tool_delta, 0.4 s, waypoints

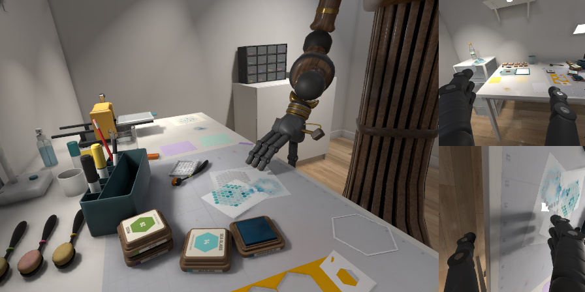R 127 290 551, -44 85 -28, -72 -52 -46, 126, tips 0 -75 145, 23 74 147, 0 74 147, -23 74 147. L 643 22 96, -84 7 -54, -52 18 84, 126, tips 0 76 145, 23 -74 147, 0 -74 147, -23 -74 147. Camera 1043, -3 37 93, 100 7 0

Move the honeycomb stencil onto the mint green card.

R501491518r500500500 L500500500
